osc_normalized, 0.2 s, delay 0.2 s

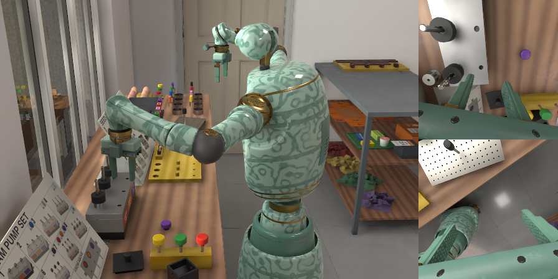R 404 -429 253, 0 0 -100, 0 -100 0, 110. L 413 524 178, 0 0 -100, -100 -5 0, 48. Base. Camera -251 1640 807, 30 -88 -37, -95 -33 0

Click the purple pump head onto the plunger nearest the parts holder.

[0.000, 0.000, 0.000, 0.000, 0.000, 0.000, -1.00, -0.173, -0.069, -0.202, -0.001, 0.003, 0.210, 0.12, 0.000, 0.000, 0.000]
